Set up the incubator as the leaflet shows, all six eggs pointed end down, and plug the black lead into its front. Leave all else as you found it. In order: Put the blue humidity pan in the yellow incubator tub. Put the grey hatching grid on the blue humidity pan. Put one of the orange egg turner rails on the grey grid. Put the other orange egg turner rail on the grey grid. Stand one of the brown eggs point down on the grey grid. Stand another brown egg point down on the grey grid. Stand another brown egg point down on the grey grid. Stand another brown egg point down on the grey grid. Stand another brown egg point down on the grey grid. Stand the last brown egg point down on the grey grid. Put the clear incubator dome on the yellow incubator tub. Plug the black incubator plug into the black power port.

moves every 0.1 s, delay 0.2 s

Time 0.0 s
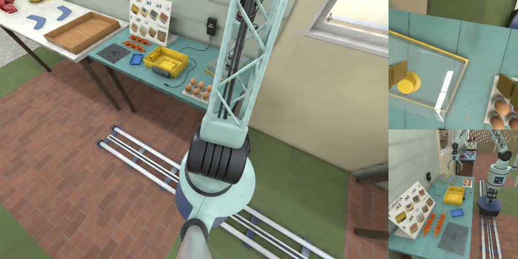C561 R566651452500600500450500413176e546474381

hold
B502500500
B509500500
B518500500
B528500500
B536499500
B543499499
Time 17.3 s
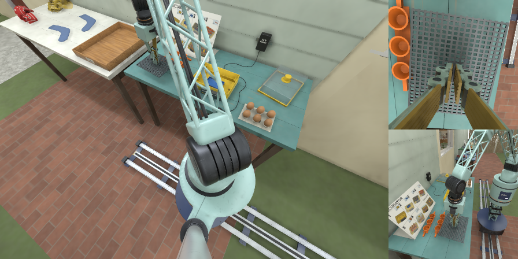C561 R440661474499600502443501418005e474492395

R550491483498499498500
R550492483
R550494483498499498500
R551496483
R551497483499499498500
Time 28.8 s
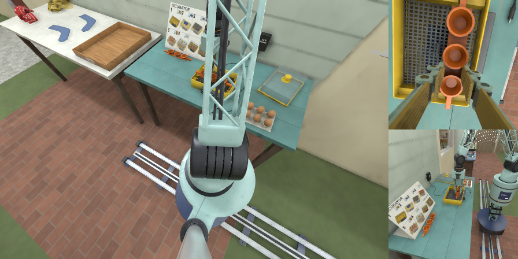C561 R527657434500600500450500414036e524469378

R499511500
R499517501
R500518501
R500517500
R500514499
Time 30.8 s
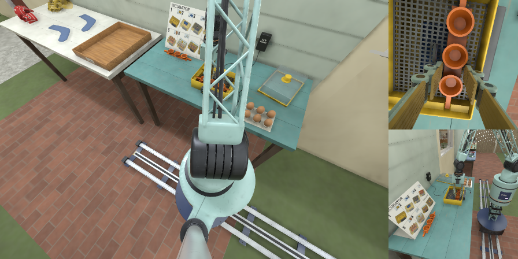C561 R526666434500600500450500413046e524473384

R483467524
R474483537499500500503
R469499546
R468505546
R468508546
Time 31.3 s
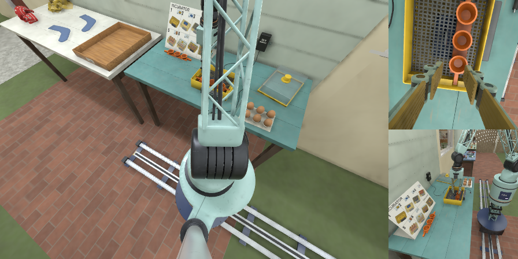C561 R518651447500600500450500413049e517471381

R468509545
R468508545
R469508546
R469508546
R468509546
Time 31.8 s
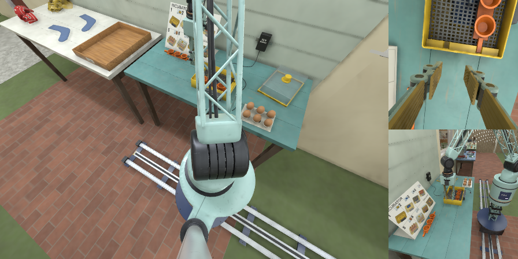C561 R501655470501600498450499413049e507484395

R467509546
R468509546
R468509546
R468510546
R468510546
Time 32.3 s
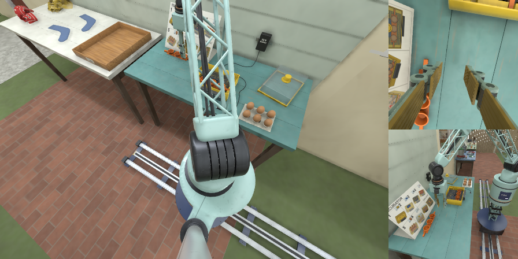C561 R484658494501600497450498413049e497500408

R469511546503499501500
R469512545
R470513542
R476512534
R485511523
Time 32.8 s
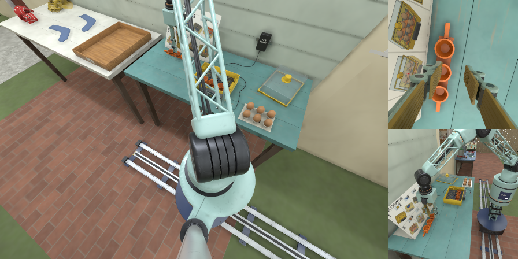C561 R468663518501600498451498413049e487522421

R493507512
hold
hold
hold
hold
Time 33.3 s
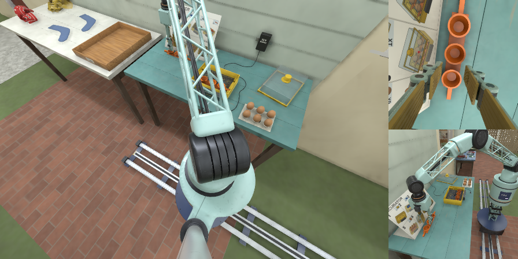C561 R462667526501600499451499413049e485529424

hold
hold
hold
R500506500
R500513500
R500520499
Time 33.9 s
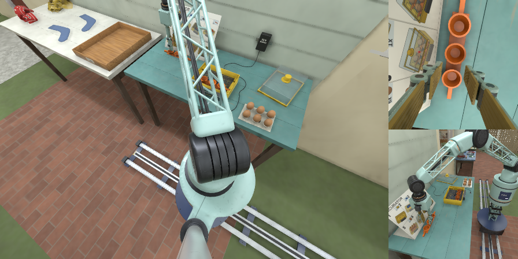C561 R462667526500600500451500413049e485529424

R500521499
R500519500
R500515501
R500508500
hold
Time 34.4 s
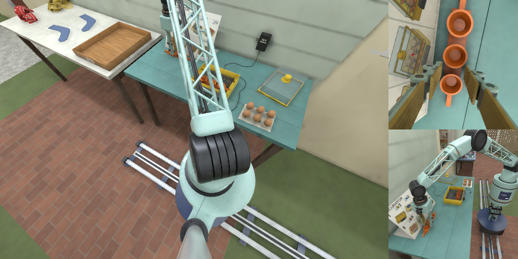C561 R462677526500600500451500413049e485534426

hold
R500500500500500500480
hold
hold
hold
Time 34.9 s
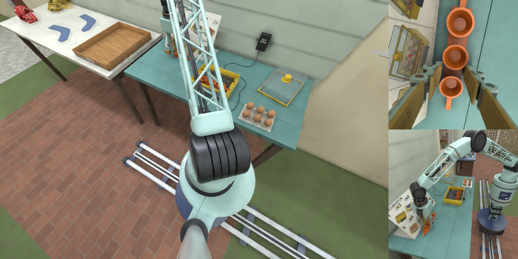C561 R462678526500600500451500413045e485535426

hold
hold
hold
R500499500500500500490
hold
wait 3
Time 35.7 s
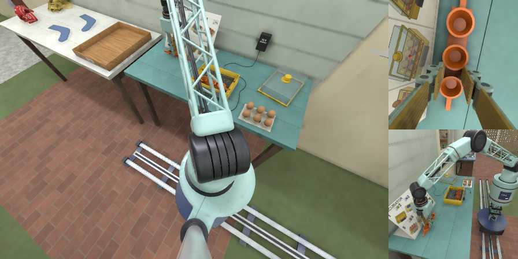C561 R462678526500600500451500413036e485534426

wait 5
R501490499
R504479497
R512467488
R521464479
R529466472
R534473467
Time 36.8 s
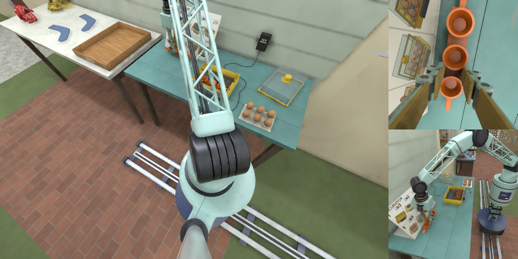C561 R467666521500600501451501413036e488522421

R537483464
R538487463
R540491462
R540493461
R540495461
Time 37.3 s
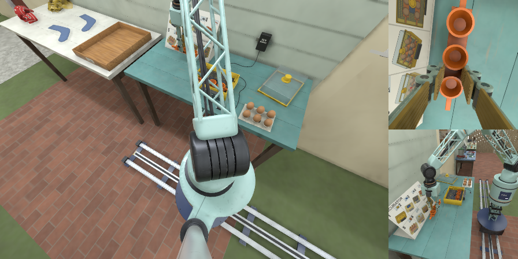C561 R486657503499600502451501413036e500500409

R540496461
R541498461
R540498462498501499500
R540500462
R540500461
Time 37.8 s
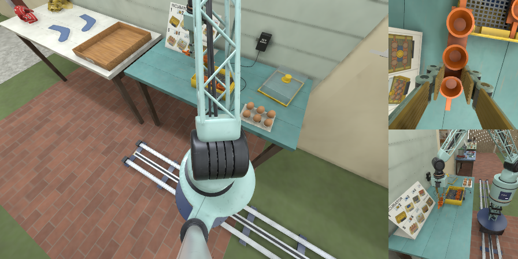C561 R507655482499600502451501413036e512486398

R540500462
R540500461
R539501462
R537503464
R529504473
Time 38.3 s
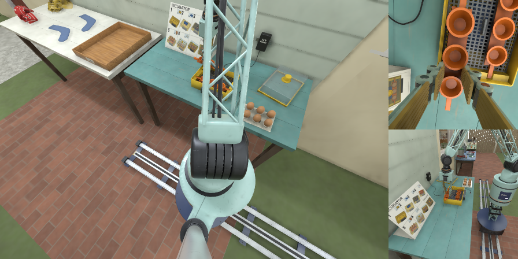C561 R528655462499600502450501413036e525477388

R520506481
R510504491
R503502497
hold
R499501501499500499500
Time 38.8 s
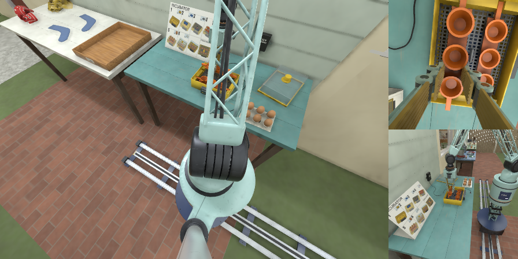C561 R537657453499600500450500413036e530475386

hold
R500500500
R501501500
R501505500
R501511501500501500500
